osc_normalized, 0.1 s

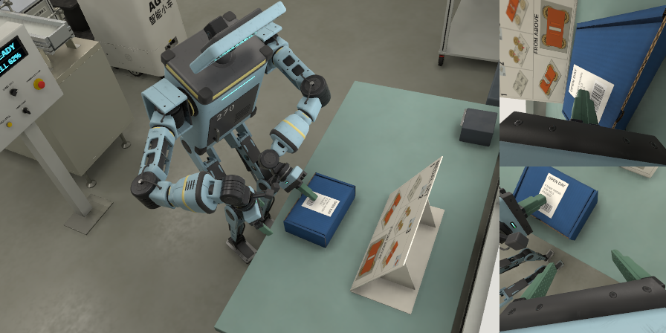R 560 -285 174, 12 34 -93, 85 -52 -8, 103. L 576 -72 88, 79 20 -57, -56 -14 -82, 0. Base. Camera 1338 -799 1423, -57 37 -73, 67 72 -16

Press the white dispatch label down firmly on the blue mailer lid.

[0.000, 0.000, 0.000, 0.000, 0.000, 0.000, -0.88, -0.018, -0.006, -0.041, 0.000, 0.000, 0.000, 1.00, 0.000, 0.000, 0.000]
